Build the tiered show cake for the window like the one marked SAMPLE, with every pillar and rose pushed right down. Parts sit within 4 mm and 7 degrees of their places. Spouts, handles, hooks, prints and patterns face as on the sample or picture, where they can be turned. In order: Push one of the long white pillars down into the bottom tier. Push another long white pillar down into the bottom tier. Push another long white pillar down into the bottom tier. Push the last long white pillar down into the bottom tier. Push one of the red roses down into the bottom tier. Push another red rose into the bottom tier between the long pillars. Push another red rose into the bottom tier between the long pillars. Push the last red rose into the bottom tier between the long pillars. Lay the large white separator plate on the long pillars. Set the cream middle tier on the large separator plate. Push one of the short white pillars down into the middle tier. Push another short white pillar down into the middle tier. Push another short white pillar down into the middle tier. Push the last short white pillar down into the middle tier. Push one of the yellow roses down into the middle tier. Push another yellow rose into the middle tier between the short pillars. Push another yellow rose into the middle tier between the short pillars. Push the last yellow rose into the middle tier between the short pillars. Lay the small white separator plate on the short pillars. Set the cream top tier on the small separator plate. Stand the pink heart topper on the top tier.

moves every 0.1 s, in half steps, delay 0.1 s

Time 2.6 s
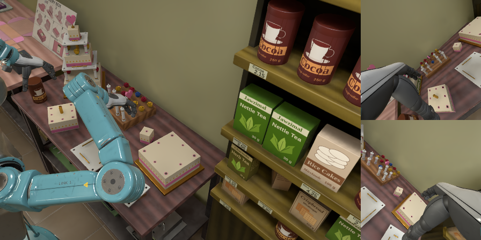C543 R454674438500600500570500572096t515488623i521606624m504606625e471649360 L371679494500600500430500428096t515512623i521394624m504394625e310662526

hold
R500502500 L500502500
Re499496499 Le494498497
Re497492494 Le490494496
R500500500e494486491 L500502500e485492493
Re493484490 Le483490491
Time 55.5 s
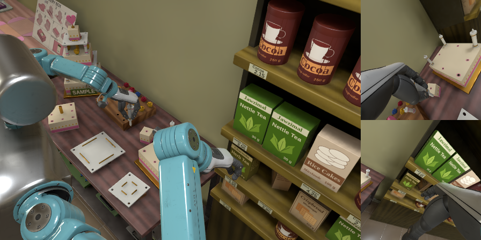C543 R525650363500600500590500544096t515488623i521606624m504606625e503633286 L461703472500600500405500468005t515464624i524445626m506443625e377662501

L552514422500534500500
L546524430500532500500
L535534449498524499500
L517540473498512499500
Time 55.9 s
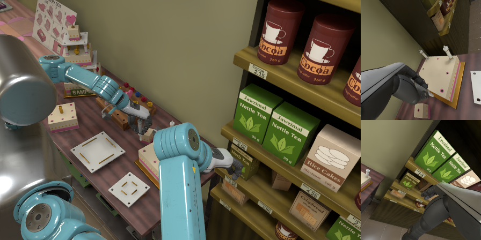C543 R525650363500600500590500544096t515488623i521606624m504606625e503633286 L471707458499600500401499490005t515464624i524445626m506443625e388666498

L504532491t501489496i499507497
L501516498
hold
hold
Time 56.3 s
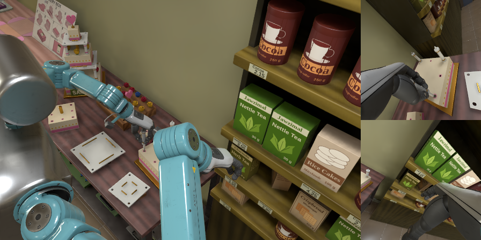C543 R525650363500600500590500544096t515488623i521606624m504606625e503633286 L473713454500600500400500495004t515464624i524446625m506443625e390670496

hold
L497506498502500497500
L495514496504500495500e494502501
L497518498
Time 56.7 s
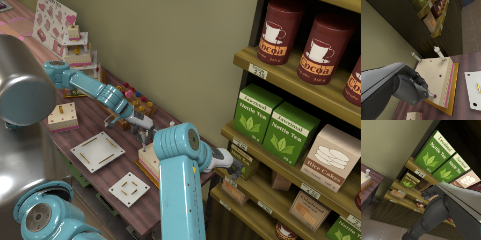C543 R525650363500600500590500544096t515488623i521606624m504606625e503633286 L473713454501600500400501495004t515464624i524446625m506443625e389670496

L499516502
L500512500
Lt501488496
Lt502487496m500505498
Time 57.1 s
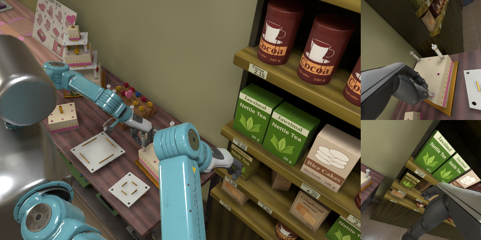C543 R525650363500600500590500544096t515488623i521606624m504606625e503633286 L473716454502600501400502495004t515464624i524446625m506443625e389671496

Lt502485495i498508497m500506498
L499504502m500506497
L500514500
L500526500i497508497
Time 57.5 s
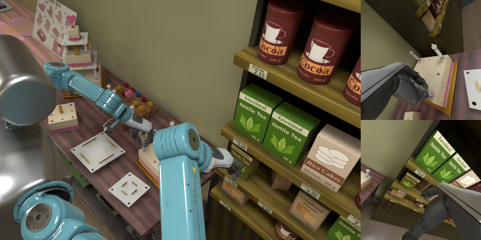C543 R525650363500600500590500544096t515488623i521606624m504606625e503633286 L473716454502600501400502495004t515464624i525446625m507443625e389671496

L498536499
L497542500
L497540500
L498536499
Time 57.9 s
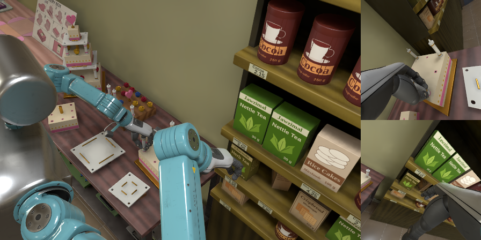C543 R525650363500600500590500544096t515488623i521606624m504606625e503633286 L473723454502600501400502495004t515463624i524446625m507443625e388675495

L497524498
L496522499
L497512500
L497502500
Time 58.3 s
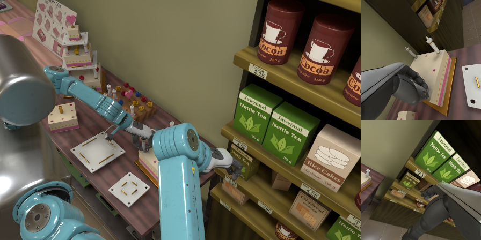C543 R525650363500600500590500544096t515488623i521606624m504606625e503633286 L473724454504600501400504495004t515464624i524447625m506444624e387675495

L498500499
Lm499507497
L500502500
hold
Lt502489497i499506498m500506498
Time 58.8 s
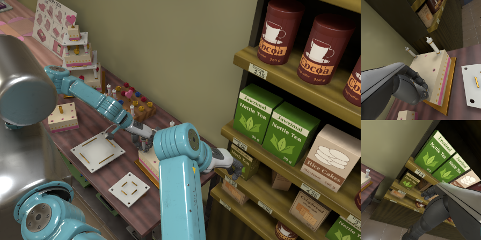C543 R525650363500600500590500544096t515488623i521606624m504606625e503633286 L473724454502600501400502495004t515463624i524446625m506443624e388675495

Lt501496499i500502499m500502499
Lt500501500i500499500m500499500
Lt500501500m500498500
Lt500502500i499498500m500498500
Lt500502500i500498500m500497500
Lt500506500i500492500m500493501
Lt500511500i500483500m501486501
Li500484499m501485501
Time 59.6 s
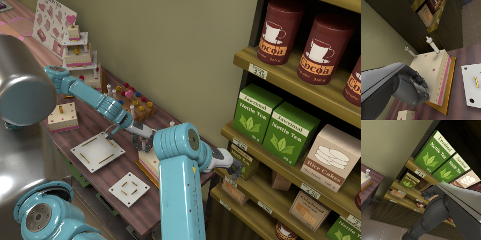C543 R525650363500600500590500544096t515488623i521606624m504606625e503633286 L473724454502600501400502495014t515469624i524440625m506438625e388675495

Li500491500m500492500
Li500498500m500498500
Lt501502500m500502500
L500496500i500501500
L500482500m500501500
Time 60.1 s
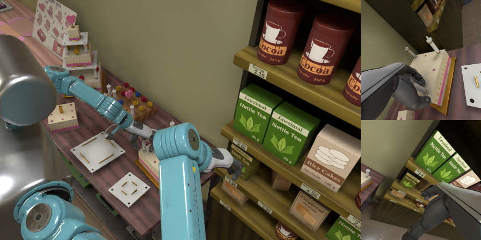C543 R525650363500600500590500544096t515488623i521606624m504606625e503633286 L473724454502600501400502495034t515477624i524428625m506428625e388675495

L500462500
L500434500
L500412503e514452515
L499404512502496501500
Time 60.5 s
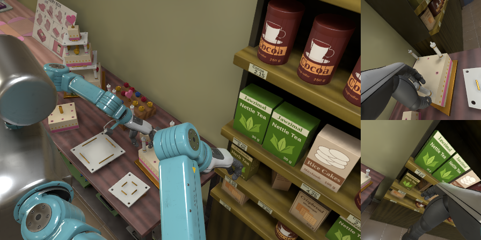C543 R525650363500600500590500544096t515488623i521606624m504606625e503633286 L473714454502600501400502495034t515478624i524428625m506429625e389669497

L498414526500490500500
L494454555499480502500
L490498585499470502500
L489522601500464500500
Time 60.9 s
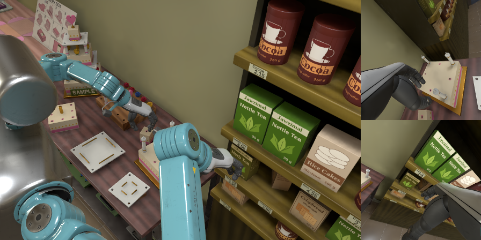C543 R525650363500600500590500544096t515488623i521606624m504606625e503633286 L472700462501600501401502484034t515478624i524428625m506429625e386663499

L490528602500464500500
L490526602500464500500e465498504
L491526600500462500500e472496504
L490526602500462500500
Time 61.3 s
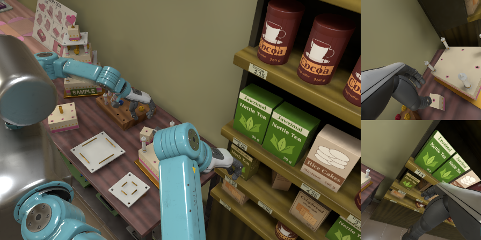C543 R525650363500600500590500544096t515488623i521606624m504606625e503633286 L470705481501600501408501462034t515478624i524428625m506429625e379663500

L490528602500464500500
L491526600500464500500
L490528599500464500500
L489526601500464500500
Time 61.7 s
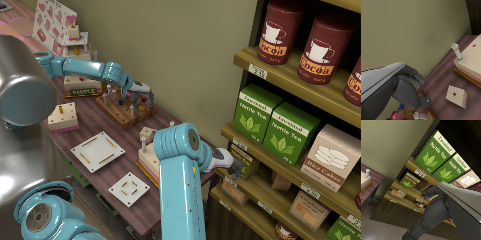C543 R525650363500600500590500544096t515488623i521606624m504606625e503633286 L468711503501600500421501438034t515478624i524428625m506429625e376664500

L489526601500464500500
L490528599500464500500
L491528597502464501500e525502496
L491532590502466501500
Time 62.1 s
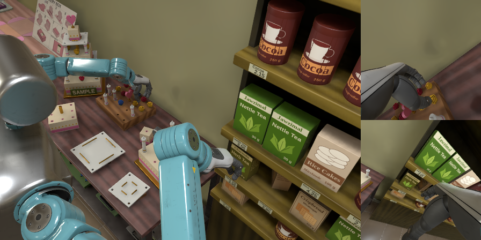C543 R525650363500600500590500544096t515488623i521606624m504606625e503633286 L466716524500600499440500420034t515478624i524428625m506429625e378665500

L495536575501472498500
L496542546500482500500
L499538522
L501522506503498500500
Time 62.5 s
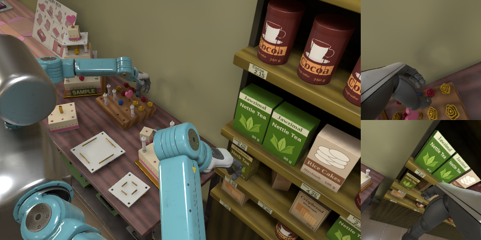C543 R525650363500600500590500544096t515488623i521606624m504606625e503633286 L464725540500600499459499409034t515478624i524428625m506429625e384668498

hold
hold
hold
L500512500
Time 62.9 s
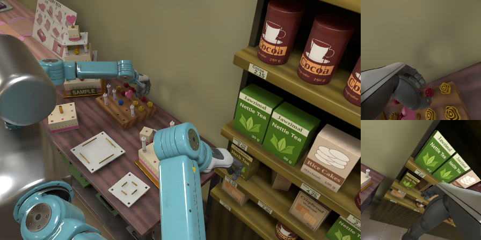C543 R525650363500600500590500544096t515488623i521606624m504606625e503633286 L464727541500600500459500409034t515478624i524428625m506429625e384668498

L500524500
L500530500
L502528501
L500518500
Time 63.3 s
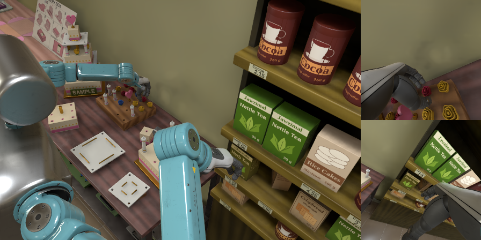C543 R525650363500600500590500544096t515488623i521606624m504606625e503633286 L464731541500600500459500409034t515478624i524428625m506429625e385670497

hold
hold
hold
Lt500496500i500505500m500505500
hold
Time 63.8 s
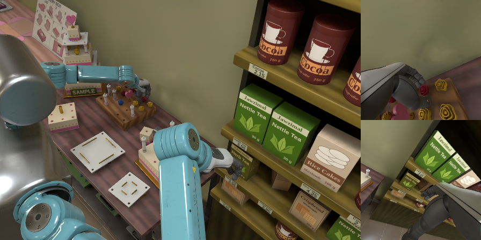C543 R525650363500600500590500544096t515488623i521606624m504606625e503633286 L464733541500600500459500409034t515478624i524428625m506429625e385671497

Lt500496500i500505500m500505500
Lt500496500i500505500m500505500
Li500505500m500505500
Lt500497500i500505500m500505500
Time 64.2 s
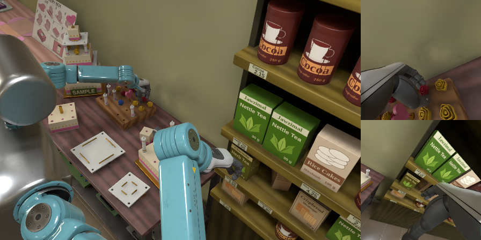C543 R525650363500600500590500544096t515488623i521606624m504606625e503633286 L464733541500600500459500409023t516473624i524435625m506435625e385671497

Lt499496500i500503500m500502500
Lt500496499i499502499m500502499
Lt501487496i499506498m500506497
Lt502479493i498510496m499510495
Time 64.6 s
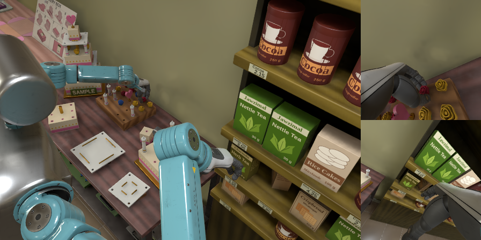C543 R525650363500600500590500544096t515488623i521606624m504606625e503633286 L464733541500600500459500409019t515472624i524437625m506437625e385671497

Lt502478492i498511496m499510495
Li498512496m499511495
L500490500t502479493m500511496
L500472500
